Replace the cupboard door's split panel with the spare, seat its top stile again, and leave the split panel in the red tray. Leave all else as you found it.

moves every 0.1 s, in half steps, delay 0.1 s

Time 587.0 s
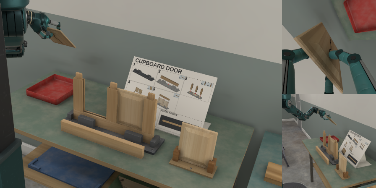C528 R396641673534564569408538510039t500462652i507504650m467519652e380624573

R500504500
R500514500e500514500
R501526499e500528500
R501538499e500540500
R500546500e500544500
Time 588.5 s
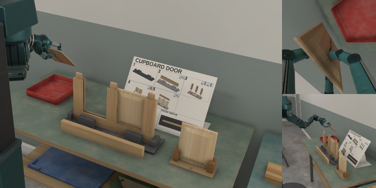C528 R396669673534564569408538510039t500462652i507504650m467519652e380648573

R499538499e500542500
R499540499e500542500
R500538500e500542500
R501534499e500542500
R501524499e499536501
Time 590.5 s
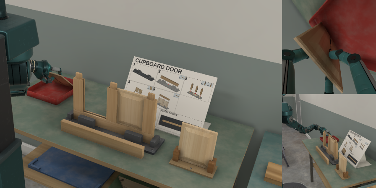C528 R396701673534564569408538510039t500462652i507504650m467519652e380665572

hold
Rt500477500i508504499m483510501
Rt500473500m482510501
Rt500473499i518510507m482510501
Rt500477497i517510506m482511498
Rt500489499i518510505m486508498
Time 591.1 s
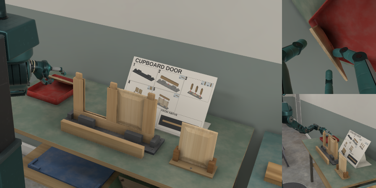C528 R396701673534564569408538510080t500436652i520511653m451528653e380665572

Rt500497501i519511503m492505499
Rt500504502i519511502m498501500
Rt500505501i519511500
R500500500i519511498
Ri519511496
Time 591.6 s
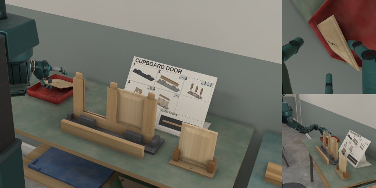C528 R396701673534564569408538510113t500431652i549528657m441534652e380665572

Ri519511495
Ri519511493
Ri518511492
Rt500499500i518510490
Ri517510489
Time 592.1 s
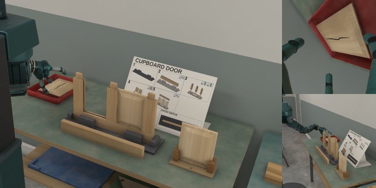C528 R396701673534564569408538510134t500432652i578545649m441534652e380665572

Ri516509488m499500501
Ri512507491
Ri508505493
Ri505503496
Ri505503495
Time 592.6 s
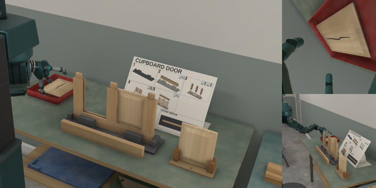C528 R396701673534564569408538510148t500431652i596555637m440535653e380665572

Ri506503495
Rt500501500i505503495
hold
Ri500500499
Rt500501500i497498502
R500498497t500501500i495497503
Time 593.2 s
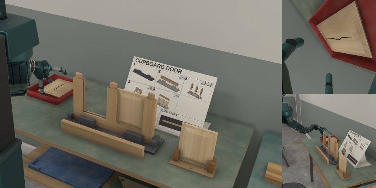C528 R396701673534564569408538510148t500432652i600558633m440535653e380665572

R498494496t500501500
R498486496i502501499
R498478496i505503497
R498466496
R498454496i501501499
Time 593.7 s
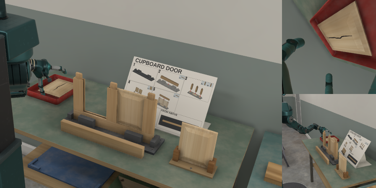C528 R395698672534564569408538510148t500433652i598556635m440535653e380666571

R498442496497500500500
R497436495495500503500
R495448490488500508500
R495468488481500510500
R495484490481502510500
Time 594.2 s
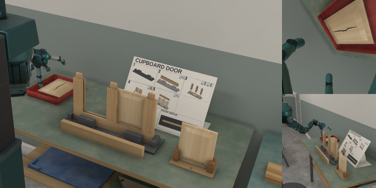C528 R394685670532568566407536508148t500433652i599557635m440535653e380665572

R497494492485502508500
R498498496492500503500
hold
hold
hold
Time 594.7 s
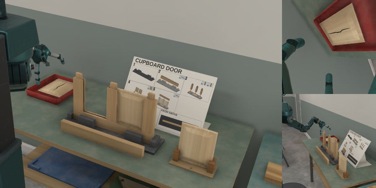C528 R394683668529576558405532505148t500433652i599557634m440535653e380661575

R500494500
R500482500e500484500
R500468500e500466500
R500454500e500454500
R500446497e499452501
R500444500e500452503
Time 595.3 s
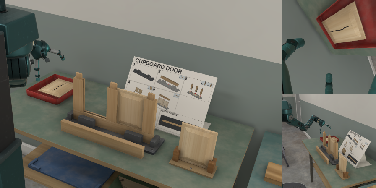C528 R394677668529576558405532505148t500433652i599557634m440535653e380655575

R500452500e500454503
R500458500e500456500
R500458500e500456500
R500454500e500456500
R500456500e500456500
